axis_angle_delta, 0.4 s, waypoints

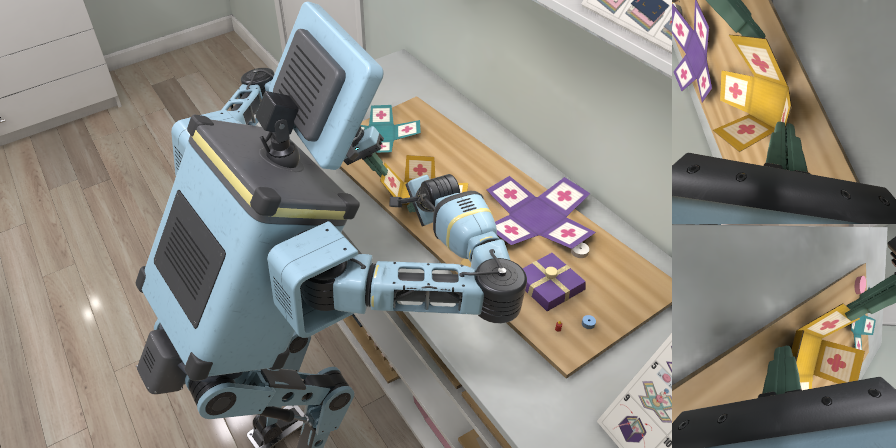R 453 -40 69, 11 64 -76, 12 75 65, 0. L 458 102 92, 39 -39 -83, -59 59 -55, 0. Base. Camera -311 -1058 1267, 33 63 -70, 84 -54 -8

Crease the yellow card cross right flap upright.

right position: 4.0 4.0 1.1
left position: 0.0 0.0 -0.1; gripper: 0.0
base: 0.0 0.0 0.0
